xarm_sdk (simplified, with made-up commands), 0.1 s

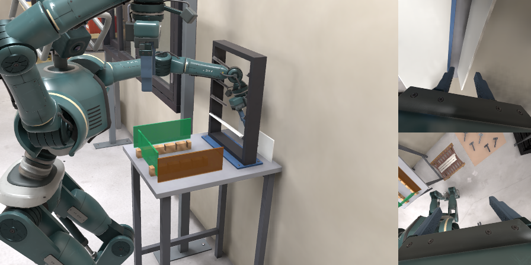R 313 -365 520, 0 0 -100, 0 -100 0, 110. L 686 351 134, 38 -16 -91, 88 37 30, 47. Base. Camera 371 -1213 765, 6 91 -40, 100 -5 4
right.set_servo_cartesian([312.9, -364.6, 519.9, -180.0, 0.0, 0.0])
right.set_gripper_position(850)
left.set_servo_cartesian([685.7, 351.0, 133.5, 161.5, 16.2, 107.4])
left.set_gripper_position(361)
base.move(0.0, 0.0, 0.0)

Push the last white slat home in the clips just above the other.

right.set_servo_cartesian([313.1, -364.6, 519.8, -179.9, 0.0, 0.0])
left.set_servo_cartesian([691.7, 353.0, 112.0, 161.9, 16.5, 107.9])
